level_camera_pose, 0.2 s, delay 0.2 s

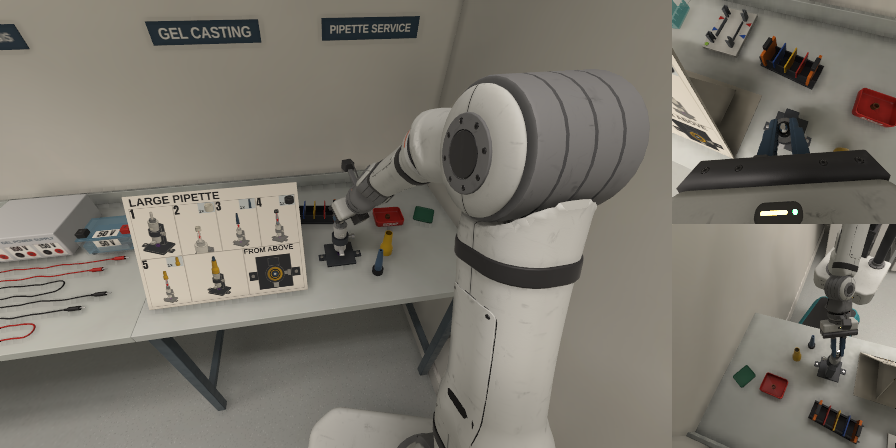R 13 505 583, -32 82 48, 84 0 55, 16. Camera 670, 0 67 74, 100 0 0
R503626396468582548584500555016

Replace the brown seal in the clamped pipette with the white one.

R504626396469582548584500555035
